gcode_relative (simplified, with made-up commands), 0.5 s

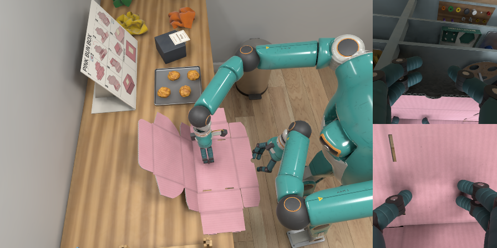R 547 -106 20, -11 2 -99, 6 100 1, 59, tips 0 -40 146, 12 37 146, -12 36 146. L 359 -42 -21, 47 -2 -88, 5 100 0, 33, tips 0 26 146, 12 -24 146, -12 -25 146. Base. Camera 653 468 1115, -3 -54 -84, -99 15 -5

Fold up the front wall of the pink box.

T1 G91 G1 X0.0 Y0.0 Z0.0 A0.0 B0.0 C0.0 S62.5
T1 M100 (middle) 0.0 2.2 -0.2
T2 G91 G1 X19.8 Y-1.3 Z24.2 A-0.6 B-8.3 C0.1 S34.1
